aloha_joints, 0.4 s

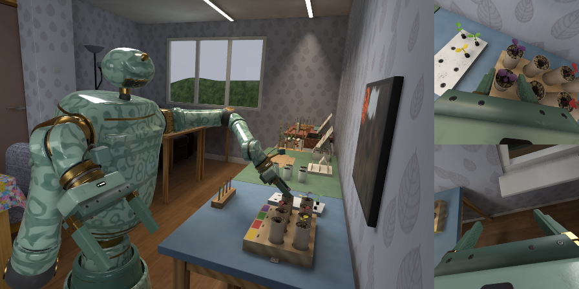R joints 31 31 30 137 150 164 111, 455 -408 242, 71 1 -70, 0 -100 -1, 110. L joints 110 50 -116 107 60 -70 108, 633 282 127, 70 13 -71, 18 -98 -1, 48. Torso joints 256. Base. Camera 730 -740 502, -36 91 -20, 93 37 5
[1.914, 0.866, -2.021, 1.861, 1.049, -1.221, 1.877, 0.43, 0.549, 0.535, 0.520, 2.388, 2.619, 2.862, 1.944, 1.00, 0.256, 0.000, 0.000, 0.000]

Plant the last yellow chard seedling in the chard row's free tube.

[1.963, 0.902, -2.023, 1.953, 1.089, -1.286, 1.908, 0.43, 0.550, 0.539, 0.521, 2.390, 2.621, 2.866, 1.944, 1.00, 0.255, 0.000, 0.000, 0.000]
